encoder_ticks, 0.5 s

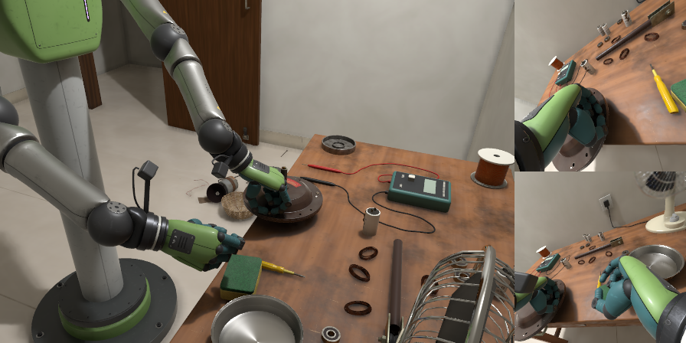R joints 45 17 -32 34 109 -40 -20, 731 -153 821, 8 86 -50, 100 -7 3, 5, tips 18 33 107, 18 61 108, 6 44 74, -10 40 66, -22 39 59. L joints 60 -14 -77 18 15 -57 86, 718 16 764, 8 4 -100, -86 -50 -9, 0, tips 17 -35 107, 19 -56 108, 6 -43 74, -10 -40 66, -21 -39 60. Camera 1103 -649 1318, -47 73 -50, 84 54 1
2560,2244,1689,2433,3292,1591,1820,5,18,33,107,18,61,108,6,44,74,-10,40,66,-22,39,59,2731,1893,1174,2257,2222,1397,3029,0,17,-35,107,19,-56,108,6,-43,74,-10,-40,66,-21,-39,60

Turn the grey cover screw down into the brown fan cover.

2560,2244,1689,2432,3292,1591,1820,5,18,32,107,18,61,108,6,44,74,-10,40,66,-22,39,59,2717,2076,1119,2521,2316,1542,2779,0,19,-38,104,20,-50,105,6,-43,71,-10,-40,63,-21,-39,57
